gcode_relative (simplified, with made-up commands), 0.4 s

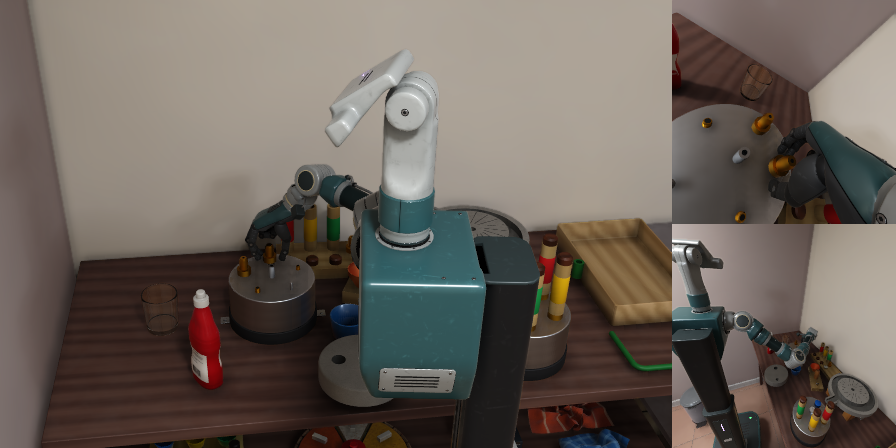R 306 -642 952, 0 0 -100, 99 -15 0, 39, tips 15 20 125, 23 74 125, 6 73 125, -10 41 65, -22 40 59. Base. Camera 128 1001 2010, 1 -86 -51, -100 -2 1

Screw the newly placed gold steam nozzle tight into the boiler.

G91 G1 X1.5 Y2.1 Z-1.4 A-0.4 B0.1 C42.2 S38.5
